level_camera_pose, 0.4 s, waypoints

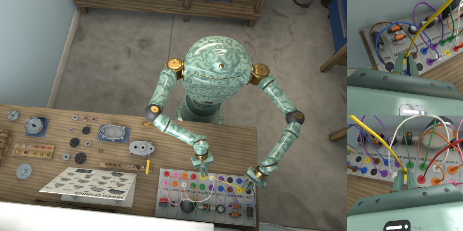R 178 1347 138, 16 72 -68, -97 -1 -25, 11. L 399 1351 64, -45 72 -53, -76 1 65, 11. Base. Camera 1477, 0 94 34, 100 -1 0
R544837285516572432403499475011 L600838266455572447424501565011 B500500500

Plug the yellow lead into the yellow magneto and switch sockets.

R545849284517571431403499475000 L599850266455572447424501565000
